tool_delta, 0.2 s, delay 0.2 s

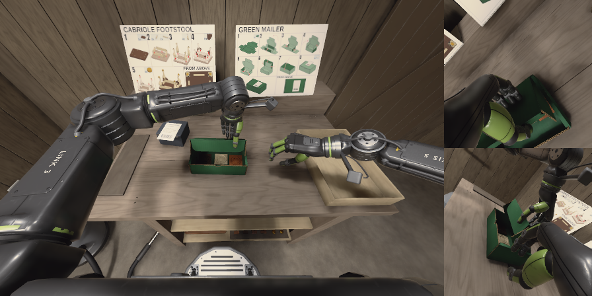R 191 409 305, -39 91 17, -84 -42 34, 26, tips 15 26 124, 24 68 126, 6 67 125, -10 40 66, -22 39 59. L 47 401 391, -2 97 -24, -6 -25 -97, 47, tips 17 -17 124, 21 -78 126, 4 -80 126, -13 -79 122, -28 -81 110. Base. Head 0 49. Camera 1404, 0 75 66, 100 0 0

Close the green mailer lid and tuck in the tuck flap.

R497497496500499503499t500500500i500501500m500501500r500500500l500500500 L499505517517500499485t499492499i500500499m500504500r500500500l500500500 E500499
